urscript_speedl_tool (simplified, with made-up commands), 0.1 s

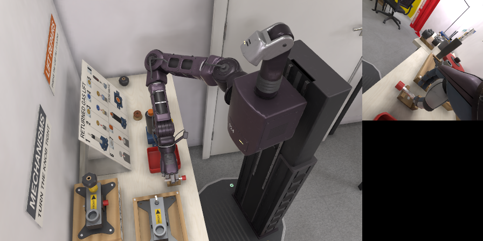R -37 1129 624, 0 100 0, 17 -1 -99, 25, tips 13 21 104, 20 58 105, 5 58 105, -8 33 55, -18 33 50. Base. Camera 1190, 0 78 62, 100 1 0

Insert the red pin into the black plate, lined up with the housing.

speedl(in_tool([0.005, -0.008, 0.063, 0.08, 0.02, 0.18]), a=5)
rq_move(176)
set_thumb([0.000, 0.000, 0.000])
set_index([0.000, 0.000, 0.000])
set_middle([0.000, 0.000, 0.000])
set_ring([0.000, 0.000, 0.000])
set_little([0.000, 0.000, 0.000])
set_base([0.000, 0.000, 0.00])
